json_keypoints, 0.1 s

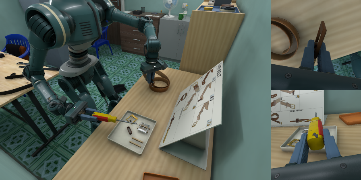R 337 -355 99, 99 14 0, 14 -99 9, 28. L 486 -34 121, -1 2 -100, -68 -74 -1, 8. Base. Camera 650 -655 568, -30 72 -63, 92 38 -1
{"right": {"points": [217.9, -372.0, 98.9, 333.2, -331.4, 96.4, 340.0, -378.3, 100.8]}, "left": {"points": [486.7, -36.9, 241.0, 476.2, -44.9, 120.9, 495.4, -24.0, 121.2]}, "base": [0.0, 0.0, 0.000]}

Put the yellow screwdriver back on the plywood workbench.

{"right": {"points": [229.5, -401.3, 75.5, 349.5, -390.6, 74.4, 349.5, -412.0, 75.3]}, "left": {"points": [486.9, -37.4, 241.2, 479.1, -42.0, 121.1, 492.7, -27.3, 121.3]}}
